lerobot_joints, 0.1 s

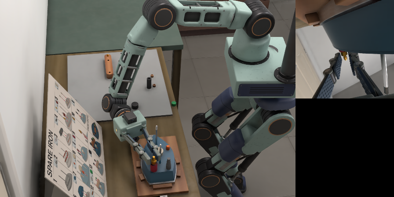R joints -15 71 10 85 79 87 25, 395 447 889, -45 89 4, -89 -45 0, 21. Torso joints 321. Base. Camera 419 1418 1988, -1 -75 -66, -100 1 1
{"j1.pos": -15.0, "j2.pos": 71.3, "j3.pos": 9.7, "j4.pos": 84.6, "j5.pos": 79.4, "j6.pos": 87.2, "j7.pos": 25.5, "grip.pos": 15, "t1.pos": 321.0, "forward.pos": 0.0, "left.pos": 0.0, "turn_left.pos": 0.0}

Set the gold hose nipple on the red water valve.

{"j1.pos": -15.5, "j2.pos": 68.6, "j3.pos": 8.9, "j4.pos": 86.4, "j5.pos": 80.3, "j6.pos": 87.8, "j7.pos": 26.1, "grip.pos": 16, "t1.pos": 321.1, "forward.pos": -0.1, "left.pos": 0.0, "turn_left.pos": 0.0}
